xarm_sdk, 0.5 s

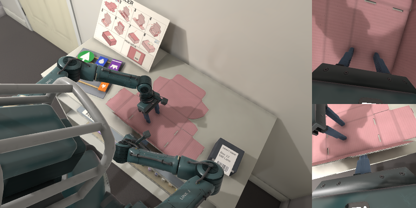R 370 -20 53, 64 -2 -77, -2 -100 1, 0. L 513 48 17, 0 -32 -95, -100 2 0, 59. Base. Camera 65 -217 968, 46 26 -85, 62 -78 9
right.set_servo_cartesian([370.1, -20.1, 52.8, 179.1, -39.7, -0.9])
right.set_gripper_position(0)
left.set_servo_cartesian([513.5, 48.4, 17.5, -179.8, -18.8, -91.3])
left.set_gripper_position(457)
base.move(0.0, 0.0, 0.0)

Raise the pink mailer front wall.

right.set_servo_cartesian([415.3, -20.7, 49.4, 179.2, -39.8, -0.9])
right.set_gripper_position(2)
left.set_servo_cartesian([511.4, 49.7, 7.5, -180.1, -18.4, -91.7])
left.set_gripper_position(459)
